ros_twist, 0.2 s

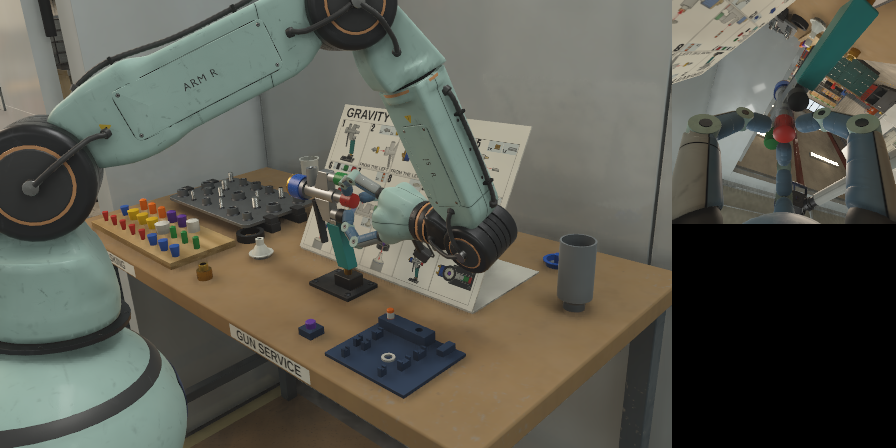R 425 13 945, 1 100 1, -100 1 1, 30, tips 0 -23 132, 20 11 132, -20 11 132. Base. Camera -231 -690 1268, 62 70 -35, 73 -68 -7

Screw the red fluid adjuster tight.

twist: {linear: {x: 0.000, y: 0.000, z: 0.000}, angular: {x: -0.06, y: -2.24, z: 0.03}}
gripper: {position: 0.031}
thumb: {thumb_x: 0.000, thumb_y: 0.000, thumb_z: 0.000}
index: {index_x: 0.000, index_y: 0.000, index_z: 0.000}
middle: {middle_x: 0.000, middle_y: 0.000, middle_z: 0.000}
cmd_vel: {linear: {x: 0.000, y: 0.000}, angular: {z: 0.00}}
